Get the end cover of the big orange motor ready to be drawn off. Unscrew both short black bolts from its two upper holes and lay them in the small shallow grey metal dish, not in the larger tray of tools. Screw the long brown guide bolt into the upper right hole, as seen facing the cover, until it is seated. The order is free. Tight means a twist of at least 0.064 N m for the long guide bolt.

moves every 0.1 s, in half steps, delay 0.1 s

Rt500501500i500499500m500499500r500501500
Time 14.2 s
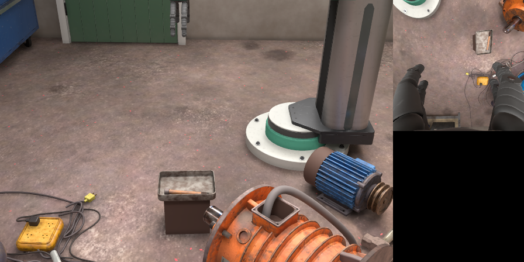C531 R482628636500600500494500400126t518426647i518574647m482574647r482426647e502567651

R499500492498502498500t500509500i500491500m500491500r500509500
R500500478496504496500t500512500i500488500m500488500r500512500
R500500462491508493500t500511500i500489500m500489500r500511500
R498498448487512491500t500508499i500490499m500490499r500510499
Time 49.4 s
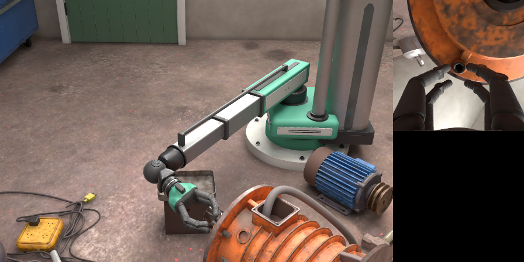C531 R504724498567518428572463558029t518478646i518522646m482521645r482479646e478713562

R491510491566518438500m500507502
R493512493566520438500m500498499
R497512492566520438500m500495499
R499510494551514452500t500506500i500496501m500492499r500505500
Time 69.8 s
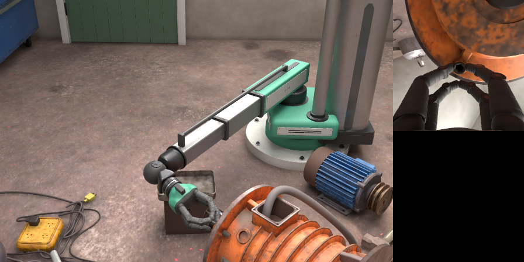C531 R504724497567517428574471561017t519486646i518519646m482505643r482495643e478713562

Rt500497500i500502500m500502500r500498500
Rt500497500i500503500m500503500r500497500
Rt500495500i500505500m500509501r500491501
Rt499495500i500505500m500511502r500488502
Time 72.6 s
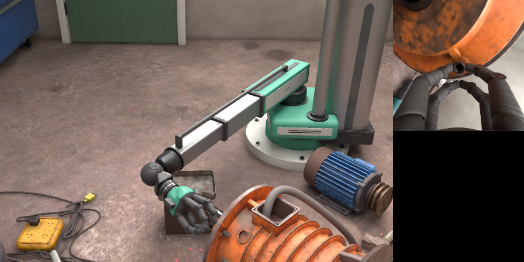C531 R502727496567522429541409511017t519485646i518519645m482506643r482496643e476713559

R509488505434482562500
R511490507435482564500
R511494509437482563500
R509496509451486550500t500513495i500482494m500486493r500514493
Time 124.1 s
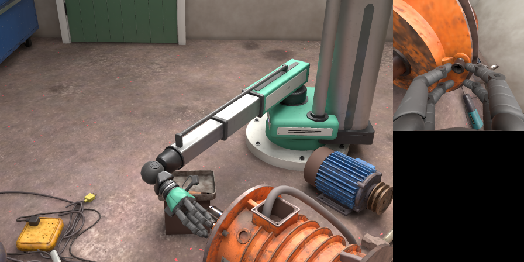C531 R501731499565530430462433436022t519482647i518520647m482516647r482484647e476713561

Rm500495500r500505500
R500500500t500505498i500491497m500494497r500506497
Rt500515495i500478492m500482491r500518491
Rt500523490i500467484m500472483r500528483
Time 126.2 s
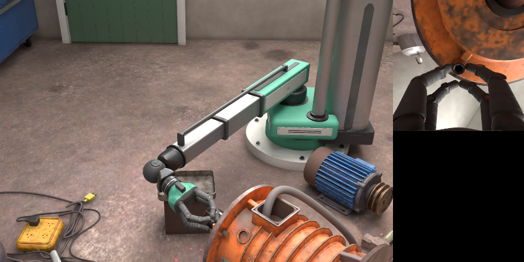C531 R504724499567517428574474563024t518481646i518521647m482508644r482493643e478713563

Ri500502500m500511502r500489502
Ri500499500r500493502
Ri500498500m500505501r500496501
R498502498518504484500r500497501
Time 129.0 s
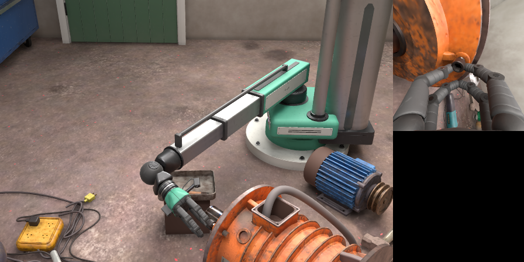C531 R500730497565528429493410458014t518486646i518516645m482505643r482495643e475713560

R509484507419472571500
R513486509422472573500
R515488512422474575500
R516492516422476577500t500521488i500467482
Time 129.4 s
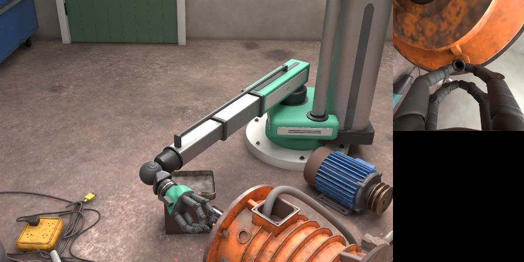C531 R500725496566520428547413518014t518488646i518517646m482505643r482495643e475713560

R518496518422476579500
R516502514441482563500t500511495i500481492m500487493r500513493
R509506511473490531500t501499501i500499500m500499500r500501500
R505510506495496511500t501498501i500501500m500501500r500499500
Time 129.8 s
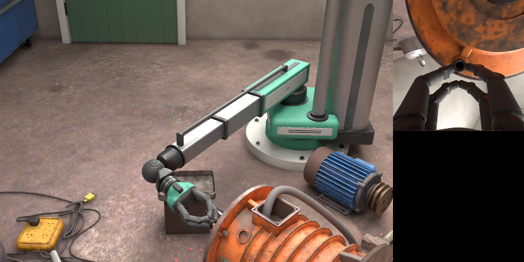C531 R503723498567516427573469561014t517489645i518519646m482505643r482495643e477713563

R504508504t501497500i500501500m500502500r500498500
Rt501498499i500501499m500503499r500497499
Rt500495499i500505499m500510501r500491501
Rt500495500m500511502r500489502
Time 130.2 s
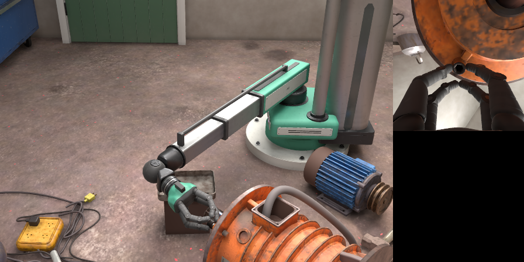C531 R503724499567517428574474562022t518483646i518521647m482508643r482492643e477713563

Rt500494500i500502500m500511503r500489503
Rt500498500i500498500m500507502r500492502
Rm500505501
R498502496518504484500t500501501r500497501
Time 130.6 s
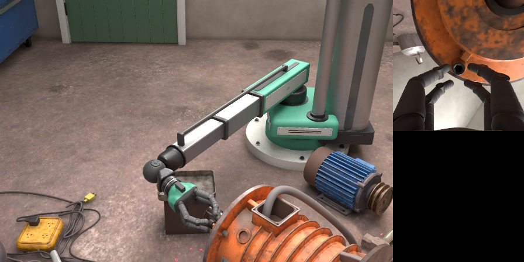C531 R504724499567517428574474563032t518477646i518525646m482519646r482481646e477713563

R491504493549512452500
R489508491571520432500
R489510493576522427500
R491512495578522427500
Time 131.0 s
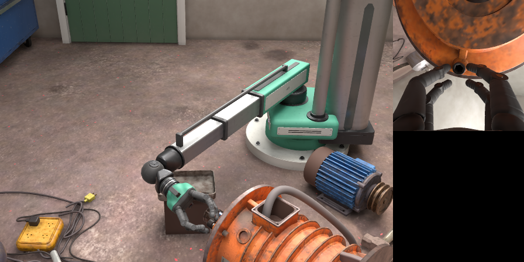C531 R502725498567519428564435542029t518478647i518523646m482522646r482478647e476713562

R494516497581524429500
R496516500581526429500
R496516502579528429500
R499516506576528427500
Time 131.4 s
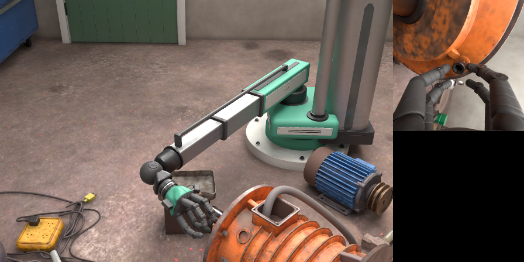C531 R501728497566525429518403483029t518478647i518523646m482522646r482478647e475713561

R503514508576530427500
R503510508560524445500
R502504504529512475500
hold
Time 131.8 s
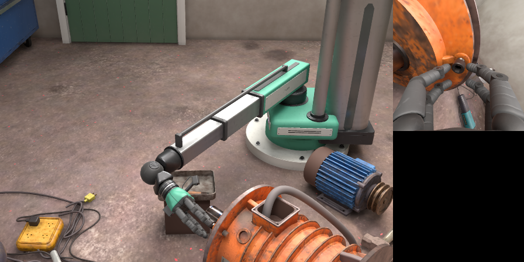C531 R501731499565529430465430438029t518478647i518523646m482522646r482478647e476713561

hold
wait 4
Rt500506500i500496501m500496501r500505500
hold
Rt500506500i500496500m500495500r500505500
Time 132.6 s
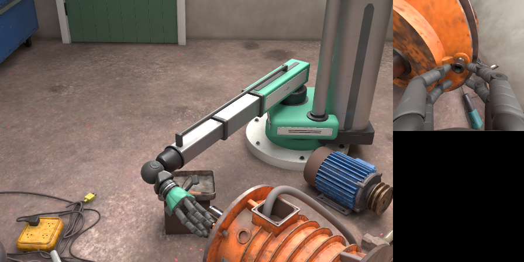C531 R501731499565530430463433436025t518481647i518521647m482521647r482480647e476713561

Rm500494500r500505500
Rt500501499i500499499m500494499r500505500
Rm500494500r500505500
Rt500502500m500497500r500503500
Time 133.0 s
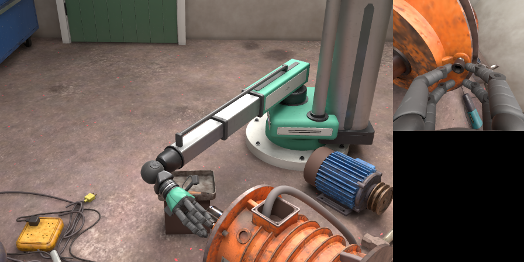C531 R501731499565530430463433436022t518483647i518520647m482514647r482486647e476713562

Rt500512496i500485495m500488495r500512495
Rt500521491i500472488m500477487r500524487
Rt500526486i500464481m500469480r500530480
R498496498484492516500m500475484r500525484
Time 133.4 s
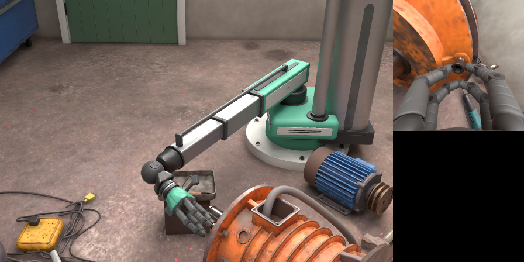C531 R501731499565530430463433436017t518485647i518518646m482505643r482495643e476713561

R498490496451480544500t501525487
R497484494429472564500i500465482
R500482496421470571500
R502482500420470573500
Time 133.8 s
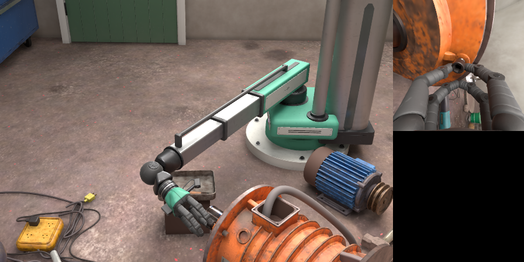C531 R500729497565526429499406465016t519485646i518518646m482505643r482495643e476713561

R504484504420472573500
R509486505420474575500
R511488509420474575500
R511492511422476577500
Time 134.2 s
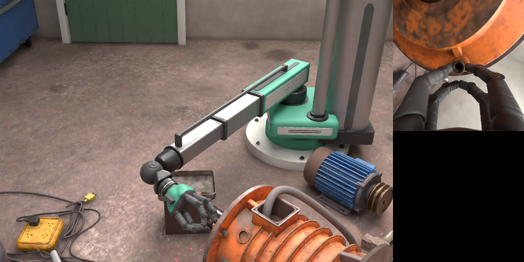C531 R501725497566520428553419526016t519486646i518518646m482505643r482495643e476713561

R513494513422478577500
R511498511438484561500t500513495i500481493m500487494r500513494
R507502505471492531500t500499500i500499500m500499500r500501500
Rt500498500i500501500m500501500r500499500
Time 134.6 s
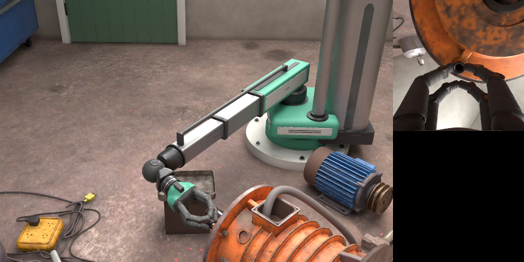C531 R503723499567517428574472562016t519486646i518518646m482505643r482495643e477713563

Rt500497500i500503500m500502500r500498500
Rt500497500i500503500m500503500r500497500
Rt500494500i500505500m500509501r500491501
Ri500505500m500511502r500489502
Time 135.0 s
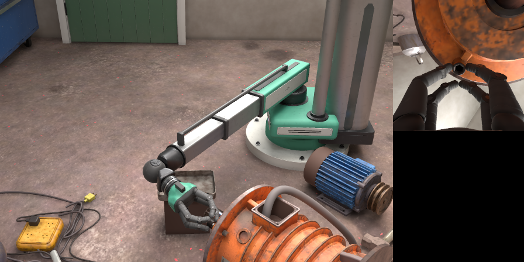C531 R503724499567518428574474562024t519482647i518521646m482508643r482492644e477713563

Ri500502500m500511502r500489502
Ri500498500r500492502
Rm500505501
R498500498516504482500t499500500i500498500m500503501r500497501
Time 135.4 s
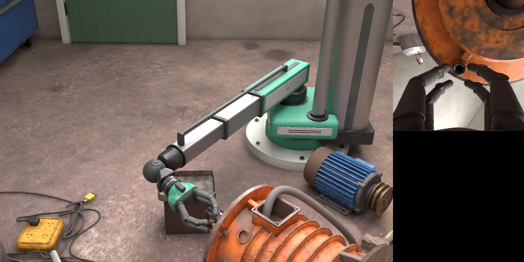C531 R503724499567518428574474562030t519478647i518524646m482520645r482480646e478713563

R493504495549512452500
R489508491571518432500
R489510491576522427500
R491514495578522427500
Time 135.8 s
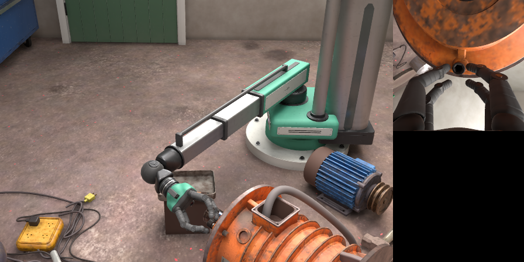C531 R502725498567520428560428536029t518477647i518522646m482522646r482478646e476713562

R494516499578524427500
R494516501579526429500
R496516502579528429500
R501514506578528427500
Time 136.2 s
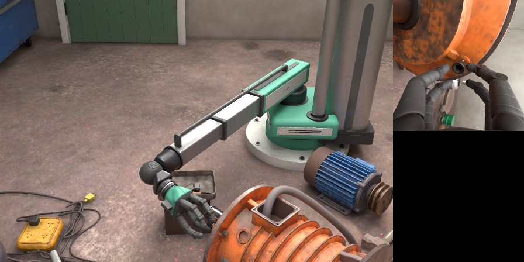C531 R500729497566525429511404476029t518477647i518522646m482522646r482478646e475713561

R503514508578530427500
R503512508560524445500t500505500i500495500m500496500r500505500
R502506504529512475500
Rt500505500m500496500
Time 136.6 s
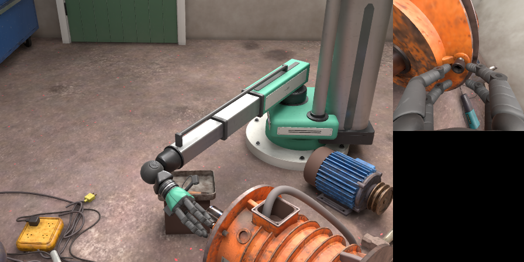C531 R501731499565530430463432436025t518480647i518521647m482520646r482480647e476713561

R500500500500500500500t500505500i500501500m500496500r500505500
Rt501500500i500501500m500496500r500505500
Rm500496500r500505500
Rt500499500m500496500r500505500
Rm500496500
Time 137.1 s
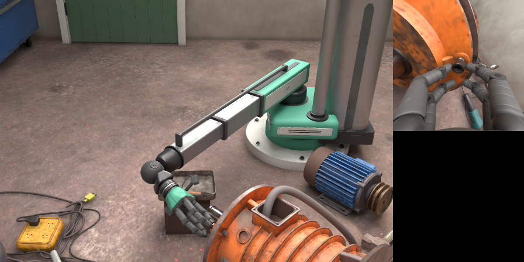C531 R501731499565530430462433436023t519482647i518521647m482515646r482486647e476713562

Rt500501500i500498500m500499500r500501500
Rt500511496i500485495m500487495r500513494
Rt500520491i500472487m500476487r500525486
Rt500526487i500464481m500469481r500532480
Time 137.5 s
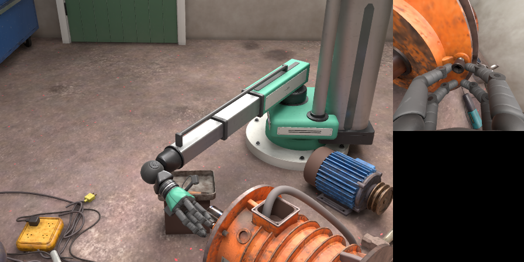C531 R501731499565530430463433436019t519484646i518519646m482508645r482494644e476713562

R498496498482492516500i500466482m500474483r500526483
R497490494451480546500m500474484
R497486492429472564500
R497486494423470571500
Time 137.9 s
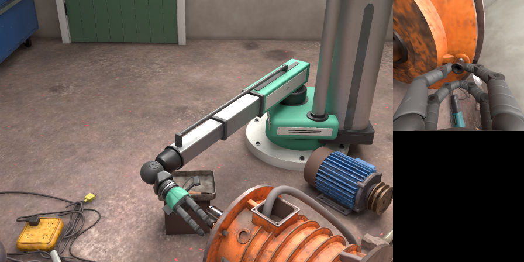C531 R501730498565528430485413453017t519484646i518517645m482506643r482496643e476713561

R500486496422472573500
R504486500420474573500
R506486501422474573500
R507488505422476573500
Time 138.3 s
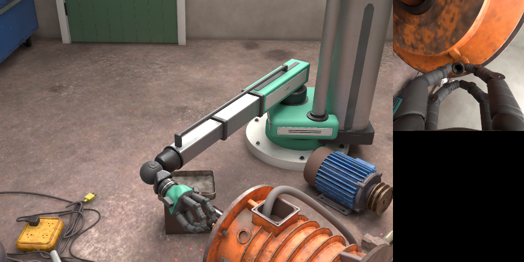C531 R501726497566522428541410511017t519484646i518517645m482506643r482496643e475713561

R509490507420478575500
R511492509422478577500
R509496509440484559500t499512495i500482493m500486493r500514493
R505498506471492529500t500499500i500499500m500499500r500501500
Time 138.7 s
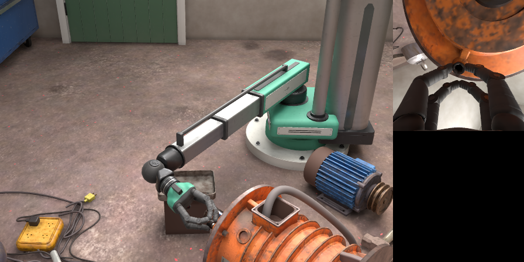C531 R503724499567518428572464559016t519486646i518518646m482506643r482496643e477713562

Rt500498500i500501499m500501500r500499500
Rt500497501i500502500m500502500r500498500
Rt500497500i500503499m500503499r500497499
Rt500495500i500505500m500509501r500490501
Ri500505500m500510502r500487502
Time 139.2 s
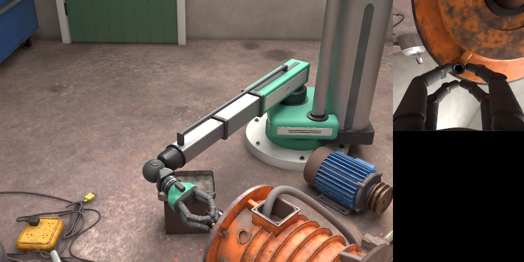C531 R503724499567518428574474563023t519482646i518521646m482509644r482494644e477713563

Ri500502500m500510502r500487502
Ri500499501r500491502
Rt499500500i500497501m500504501
R498502496518504482500
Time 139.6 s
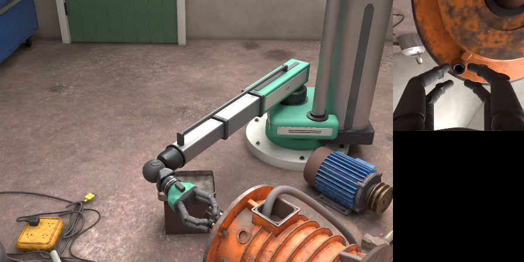C531 R503724499567518428574474563031t519478646i518524646m482519646r482480646e477713563

R493506493549514452500i500499500
R489508491569520432500m500501500
R489510493576520427500
R491514495578522427500m500501500
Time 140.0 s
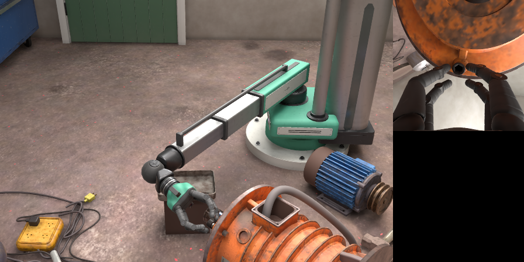C531 R502725498567519428564435542029t518478646i518522647m482521646r482478646e476713562

R494516497578524427500
R496516500578526427500
R496516504579528429500
R499516506579528429500
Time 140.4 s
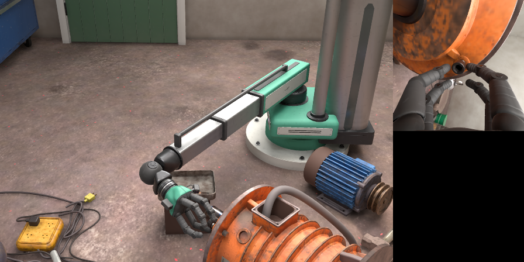C531 R500728497566525429518403483029t518478646i518522647m482522646r482478646e475713561

R503514508578530427500
R503510508560524445500t500504500i500495500m500496500r500505500
R502506504527512475500
R500502500507504493500t500504500i500495500m500496500
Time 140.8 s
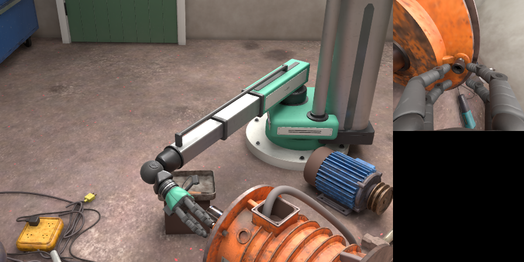C531 R501731499565530430465430438028t518478646i518522647m482522646r482479646e476713562

R500500500t500504500i500499500m500495500r500505500
Rt500499500r500505500
Rm500495500r500505500
Rm500495500r500505500
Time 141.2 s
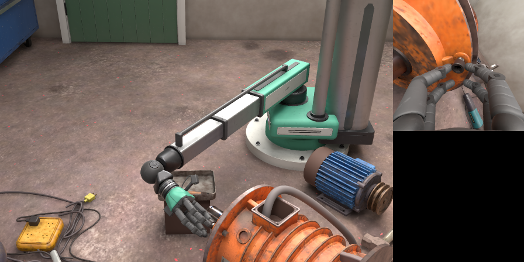C531 R501731499565530430462433436022t518481647i518520647m482516646r482485647e476713562

Rm500495500
Rt500505499i500492498m500495498r500506498
Rt500514495i500479491m500483491r500518491
Rt500522490i500467484m500473484r500528483
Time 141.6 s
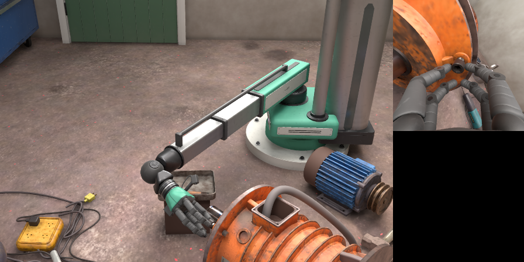C531 R501731499565530430462433436023t518480646i518519647m482511646r482490646e476713562

Rt500523488i500465481m500473483r500527482
R498498498482492516500t500524488
R497492494451478546500t500524489
R497488494429472566500
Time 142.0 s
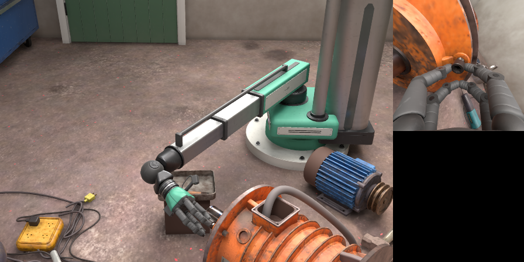C531 R501731499565529430467428439018t518483646i518517646m482506643r482496643e476713561

R502484498421470571500
R506482503421468571500
R511484507420470573500
R513486511420472575500
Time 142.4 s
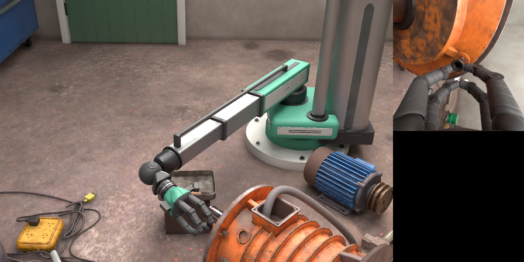C531 R499728496566524428521403487014t518486645i518516646m482506643r482496643e474713560

R513490513420474575500t500519490
R516494514422476577500
R516498516422478579500
R514502515441482563500t501510496i500481492m500486493r500514493
